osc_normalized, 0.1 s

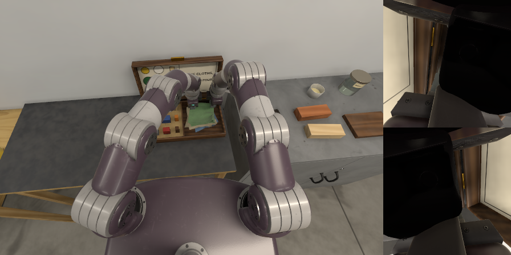R 605 -113 53, 20 5 -98, 97 9 20, 16. L 595 -5 53, 20 -2 -98, -97 -11 -20, 19. Base. Head 0 60. Camera 12 -1 839, 49 0 -87, 0 -100 0

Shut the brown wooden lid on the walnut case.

[-0.015, -0.002, 0.055, 0.002, 0.005, 0.000, 0.57, -0.015, -0.001, 0.053, -0.002, 0.010, 0.000, 0.54, 0.000, 0.000, 0.000, 0.000, 0.000]
